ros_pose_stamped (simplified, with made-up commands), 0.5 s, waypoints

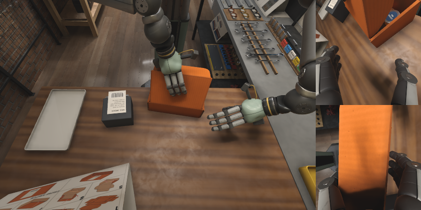R 511 -13 151, 2 37 -93, 100 -4 1, 89, tips 0 -52 145, 23 55 147, 0 55 146, -23 56 147. L 642 150 101, -16 -68 -72, -62 63 -46, 126, tips 0 75 144, 23 -75 146, 0 -75 146, -23 -75 146. Base. Camera 904 -104 612, -52 2 -86, 0 100 2
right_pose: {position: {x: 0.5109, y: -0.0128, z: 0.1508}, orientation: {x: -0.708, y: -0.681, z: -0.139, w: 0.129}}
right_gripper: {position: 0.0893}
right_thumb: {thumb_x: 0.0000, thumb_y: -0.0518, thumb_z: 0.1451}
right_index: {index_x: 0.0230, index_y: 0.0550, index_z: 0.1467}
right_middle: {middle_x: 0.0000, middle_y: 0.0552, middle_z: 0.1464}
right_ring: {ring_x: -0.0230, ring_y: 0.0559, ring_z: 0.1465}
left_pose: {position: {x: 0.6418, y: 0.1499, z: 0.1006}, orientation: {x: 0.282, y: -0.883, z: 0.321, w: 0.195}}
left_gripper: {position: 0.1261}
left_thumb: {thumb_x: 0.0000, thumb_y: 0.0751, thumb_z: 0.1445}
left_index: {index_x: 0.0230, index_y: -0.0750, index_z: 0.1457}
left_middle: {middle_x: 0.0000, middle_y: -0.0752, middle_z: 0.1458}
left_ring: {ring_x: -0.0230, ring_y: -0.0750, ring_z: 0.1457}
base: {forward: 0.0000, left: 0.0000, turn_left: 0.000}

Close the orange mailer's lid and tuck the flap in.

right_pose: {position: {x: 0.5100, y: -0.0125, z: 0.1485}, orientation: {x: -0.704, y: -0.684, z: -0.140, w: 0.130}}
right_gripper: {position: 0.0746}
right_thumb: {thumb_x: 0.0000, thumb_y: -0.0518, thumb_z: 0.1459}
right_index: {index_x: 0.0230, index_y: 0.0524, index_z: 0.1473}
right_middle: {middle_x: 0.0000, middle_y: 0.0516, middle_z: 0.1465}
right_ring: {ring_x: -0.0230, ring_y: 0.0520, ring_z: 0.1468}
left_pose: {position: {x: 0.6131, y: 0.1756, z: 0.0937}, orientation: {x: 0.395, y: -0.801, z: 0.344, w: 0.289}}
left_gripper: {position: 0.1259}
left_thumb: {thumb_x: 0.0000, thumb_y: 0.0983, thumb_z: 0.1288}
left_index: {index_x: 0.0230, index_y: -0.0976, index_z: 0.1315}
left_middle: {middle_x: 0.0000, middle_y: -0.0974, middle_z: 0.1317}
left_ring: {ring_x: -0.0230, ring_y: -0.0976, ring_z: 0.1316}
base: {forward: 0.0010, left: -0.0002, turn_left: -0.001}
